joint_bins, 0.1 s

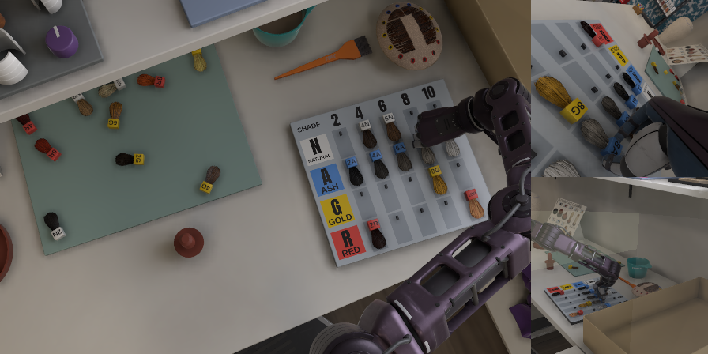R joints 99 89 -137 57 152 -73 -133, 302 -544 31, 15 -3 -99, 25 97 1, 7, tips 13 26 104, 13 53 105, 5 38 53, -9 36 47, -18 36 42. Torso joints 598. Base. Camera 177 -104 1130, 20 -12 -97, -52 -85 0

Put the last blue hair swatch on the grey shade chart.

129 128 128 128 127 128 129 17 127 117 131 127 137 131 128 128 128 128 128 128 128 128 128 128 128 128 128
